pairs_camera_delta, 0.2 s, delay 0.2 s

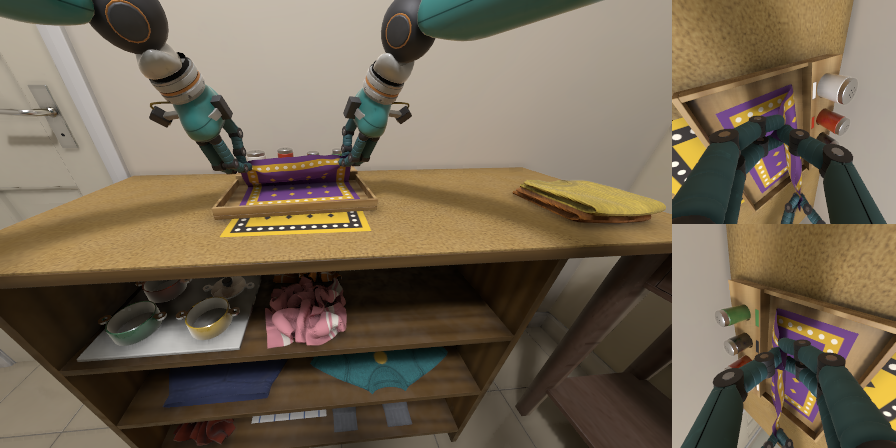R 25 -142 485, -30 48 83, 28 87 -40, 0, tips 0 -8 146, 12 2 147, -12 3 148. L -188 -123 446, 15 43 89, 4 -90 43, 0, tips 0 1 142, 12 -8 144, -12 -6 146. Base. Head 0 29. Camera 1043, 0 -88 -48

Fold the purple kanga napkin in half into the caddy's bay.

R: position x=+6 y=+41 z=-12 rotation rx=-5.3 ry=+0.5 rz=-0.8 grip=+1 thumb thumb_x=+0 thumb_y=+12 thumb_z=-5 index index_x=+0 index_y=-9 index_z=-4 middle middle_x=+0 middle_y=-9 middle_z=-4 | L: position x=+6 y=+44 z=-13 rotation rx=-5.3 ry=+0.4 rz=-0.3 thumb thumb_x=+0 thumb_y=-2 thumb_z=-1 index index_x=+0 index_y=+1 index_z=+0 middle middle_x=+0 middle_y=+6 middle_z=-3 | base forward=+0 left=+0 turn_left=+0.0 | head pan=+0.0 tilt=-0.1
